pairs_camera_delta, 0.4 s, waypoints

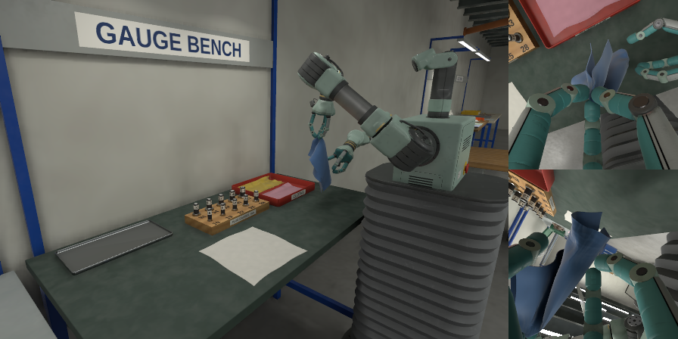R 362 -3 1371, -59 63 -51, 75 18 -64, 38, tips 0 -60 146, 9 5 147, -9 5 147. L 275 -148 1285, -13 92 37, 60 -23 77, 5, tips 0 7 146, 10 -7 147, -10 -7 147. Base. Camera 1372, 0 -97 -26

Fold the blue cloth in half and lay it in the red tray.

R: position x=+0 y=+1 z=+0 rotation rx=+0.5 ry=+0.1 rz=-0.3 grip=-1 thumb thumb_x=+0 thumb_y=-1 thumb_z=+1 index index_x=+0 index_y=+0 index_z=+0 middle middle_x=+1 middle_y=-2 middle_z=+0 | L: position x=+0 y=+0 z=+0 grip=-5 thumb thumb_x=+0 thumb_y=-4 thumb_z=-3 index index_x=-1 index_y=+2 index_z=+0 middle middle_x=+2 middle_y=+2 middle_z=+0 | base forward=+0 left=+0 turn_left=+0.0
